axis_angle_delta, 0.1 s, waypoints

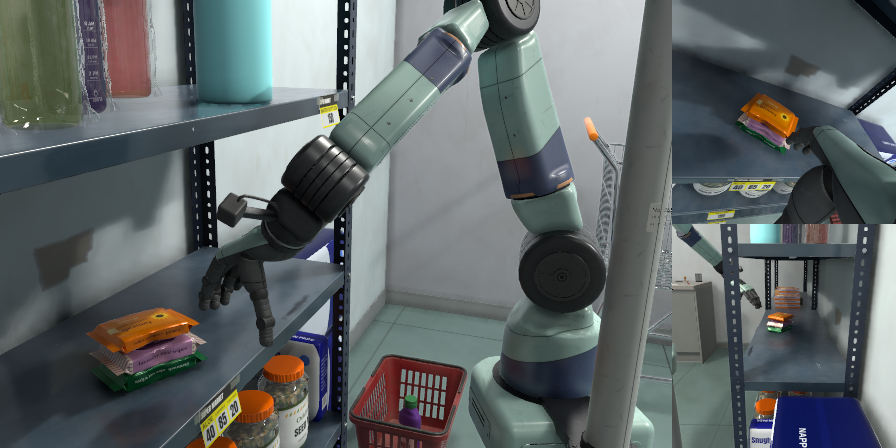R -88 468 945, -5 13 -99, 77 63 4, 96, tips 15 -18 120, 21 111 121, 4 111 123, -13 112 119, -28 109 99. Camera -843 396 1284, 96 -7 -27, -7 -100 2

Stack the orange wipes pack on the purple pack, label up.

position: -0.3 -0.2 0.1; rotation: -0.91 0.32 0.27 0.4; thumb: 0.0 -0.1 0.0; index: 0.0 -0.1 0.0; middle: 0.0 0.0 0.0; little: 0.0 0.0 0.0
